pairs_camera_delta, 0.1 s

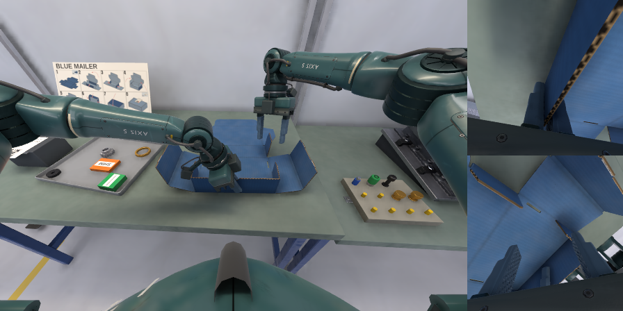R 119 -59 500, 0 93 37, 78 24 -58, 66. L 11 93 459, 41 66 63, -1 -68 73, 5. Base. Head 0 41. Camera 406, 0 -75 -66

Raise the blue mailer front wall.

R: position x=+2 y=-20 z=+19 rotation rx=+6.9 ry=+14.9 rz=+7.8 grip=+13 | L: position x=+0 y=+4 z=+1 rotation rx=-2.2 ry=+0.3 rz=+0.4 grip=+1 | base forward=+0 left=+0 turn_left=+0.0 | head pan=-0.1 tilt=+0.0
